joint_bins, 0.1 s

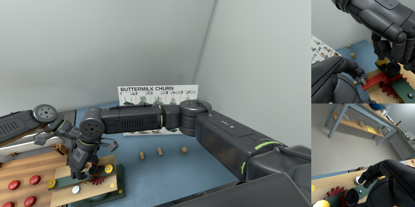R joints 56 2 -83 91 81 -68 -45, 316 168 270, 0 -1 -100, -58 81 -1, 37, tips 12 15 105, 20 64 106, 5 64 105, -9 33 56, -18 32 50. L joints 72 52 -103 90 128 -64 -62, 387 186 245, -47 1 -88, 1 100 0, 40, tips 12 -13 104, 20 -65 106, 5 -66 105, -8 -33 55, -18 -33 50. Torso joints 926. Base. Camera 127 -16 810, 60 -16 -79, -25 -97 0

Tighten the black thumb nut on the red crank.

127 128 128 126 129 129 126 117 128 128 128 128 128 128 128 128 128 128 128 128 128 128 128 128 128 128 128 128 128 128 126 128 128 128 128 128 128 128 128 128 128 128 128 128 128 128 128 128 128 128
